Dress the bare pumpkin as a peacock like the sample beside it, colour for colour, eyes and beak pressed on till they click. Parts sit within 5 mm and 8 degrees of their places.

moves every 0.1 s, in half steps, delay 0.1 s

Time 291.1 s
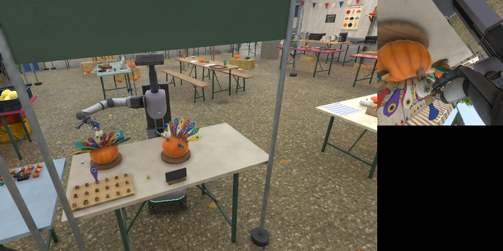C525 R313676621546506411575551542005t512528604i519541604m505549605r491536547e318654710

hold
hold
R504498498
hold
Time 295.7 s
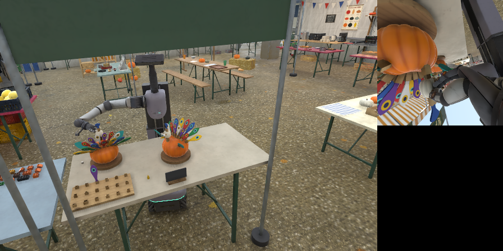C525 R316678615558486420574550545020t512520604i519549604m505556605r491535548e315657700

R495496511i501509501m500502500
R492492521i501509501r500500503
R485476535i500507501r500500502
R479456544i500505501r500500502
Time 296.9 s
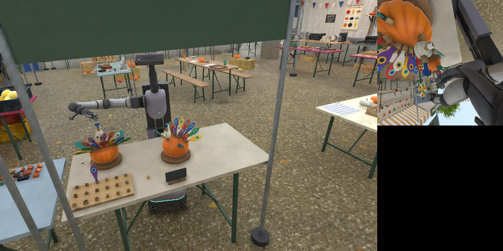C525 R320645610571498430553567552027t512520604i520559605m505559605r491534555e313649687

R585428388485460557500
R587448389483458558500
R588476395481454556500
R586504401479452555500
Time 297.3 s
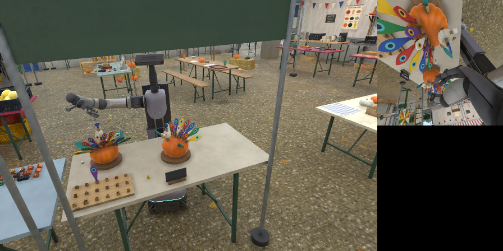C525 R335634591584519449514583554027t512520604i520559605m505559605r491534555e317639661

R584532411477452554500
R582554419476450553500
R579564424475448551500
R579566427473446549500
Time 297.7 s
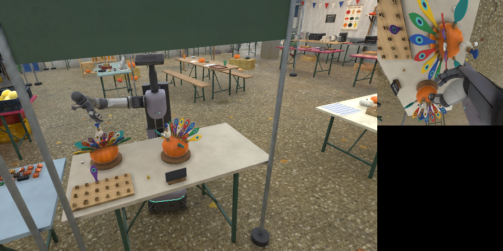C525 R347639578586539468476587542027t512520604i520559605m505559605r491534555e323635649

R580560430473446547500
R582556434474446545500
R582552438472444544500
R582548441473442542500
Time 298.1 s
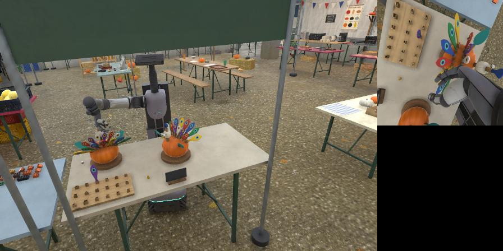C525 R361651565579560488442580515027t512520604i520559605m505559605r491534555e331633638

R585542445472440541500
R587538449473440539500
R589536452474440538500
R592534456474440538500e556504460
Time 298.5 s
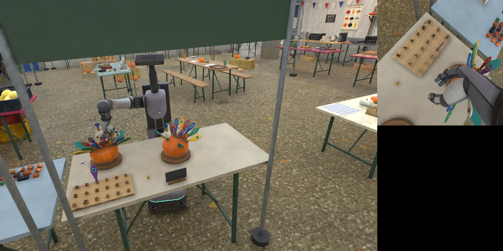C525 R376661555561579504424560474027t512520604i520559605m505559605r491534555e343631628

R595530458474438538500
R597530462475438536500
R601528464475438536500
R601526467476438537500
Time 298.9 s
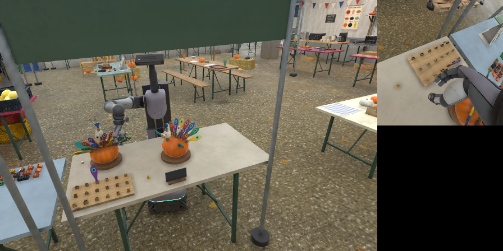C525 R390666548542590510428540443027t512520604i520559605m505559605r491534555e351631623

R602524470478438535500
R599524470479438534500e563510479
R592524475479442529500
R582528479481450526500
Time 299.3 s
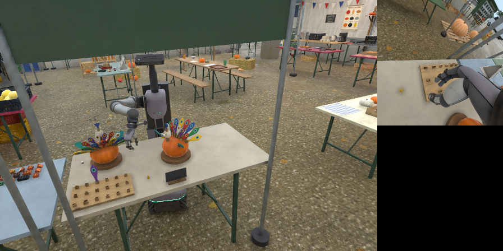C525 R408672541515599508453514413027t512520604i520559605m505559605r491534555e366632617

R565544484484460521500
R550564489488470516500
R529578495494482510500
R514576500
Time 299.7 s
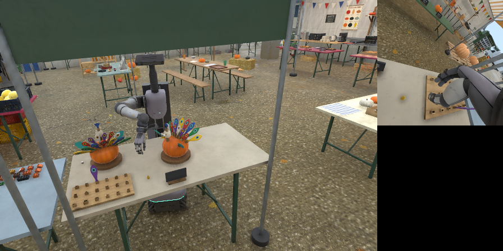C525 R418679538502600502472502404027t512520604i520559605m505559605r491534555e371634615

R503562502e500532496
R501544503
R501528503
R502516501
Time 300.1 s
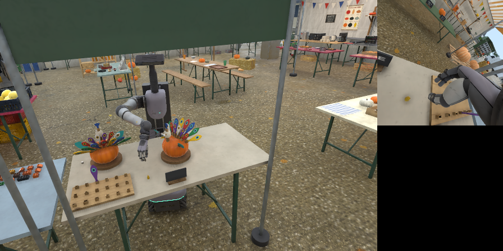C525 R419691538500600501476500403027t512520604i520559605m505559605r491534555e372640614

hold
hold
hold
R501498503
hold
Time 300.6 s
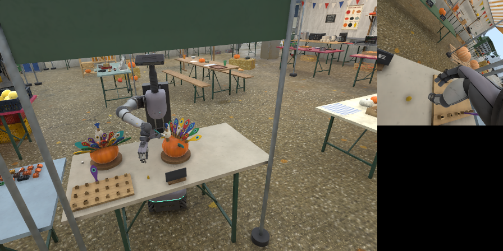C525 R419693537500600500476500403027t512520604i520559605m505559605r491534555e372640614

R502498504e502490501
Re508470503
Re516450505
Re523440508
Re530440509
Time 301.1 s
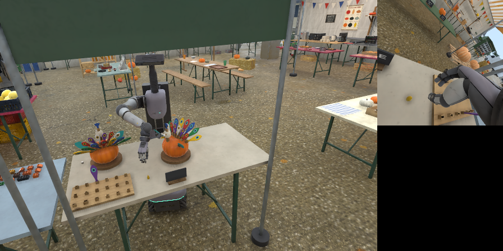C525 R420693538500600500476500403027t512520604i520559605m505559605r491534555e374634615

Re536442511
Re541444514
Re545448514
Re549454517
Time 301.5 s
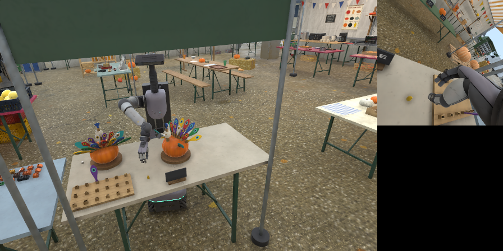C525 R420693538500600501476500403027t512520604i520559605m505559605r491534555e381624617

Re551460516
Re555466518
Re550472518
hold
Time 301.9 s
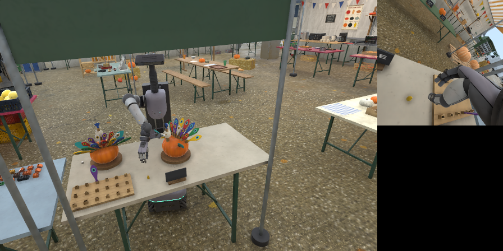C525 R420693538500600501476501403027t512520604i520559605m505559605r491534555e388619619

hold
R499498502
hold
hold
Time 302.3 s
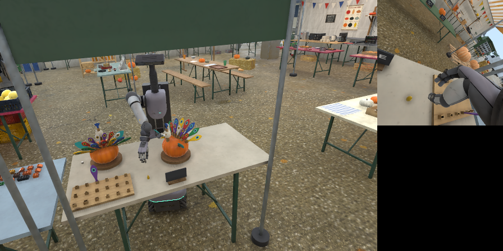C525 R419693538500600500476500403027t512520604i520559605m505559605r491534555e392617621

hold
R501512503t500499500i500501500
R500528504
R498552506
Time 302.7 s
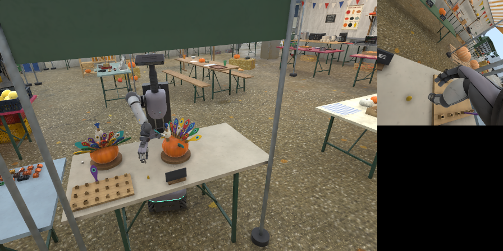C525 R419694538500600501475500403027t512519604i520559605m505559605r491534555e392617620

R497570508
R499584509
R496590510497500501500
R497580508
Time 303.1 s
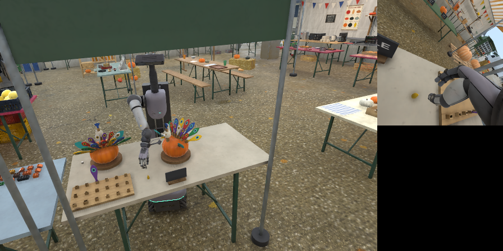C525 R419709539500600500476500403028t512519604i520560605m505559605r491534555e395624618

R498566506
R500544504
R501530503
R501518503
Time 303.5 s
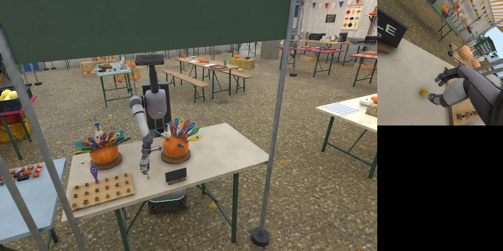C525 R418718539500600500476500403028t512519604i520560605m505559605r491534555e398628617

R501512503
R501506503
R502502501
R502500501
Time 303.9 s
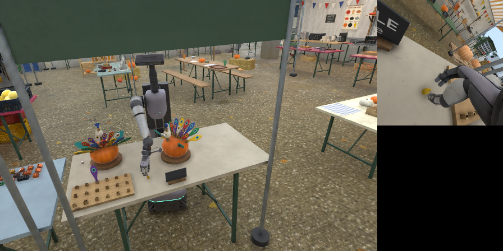C525 R418720539500600500476499403028t512519604i520560605m505559605r491534555e399631617

hold
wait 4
R500496504
hold
hold
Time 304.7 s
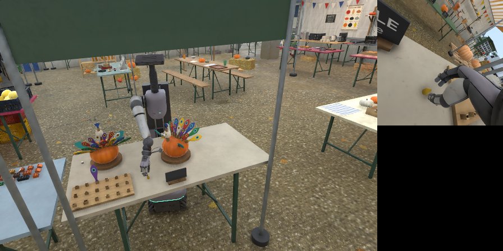C525 R418720539500600500476499403028t512519604i520560605m505559605r491534555e399631617

hold
hold
R501518503
R501536503501500498500
R501548503
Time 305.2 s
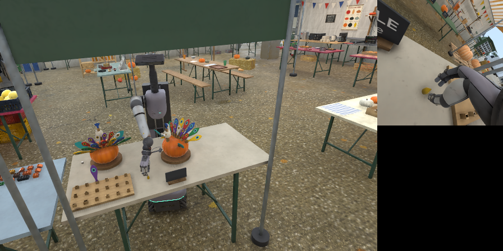C525 R418722540500600500476499403028t512519604i520560605m505559605r491534555e399632617

R501546503
R501530503
R501514503
hold
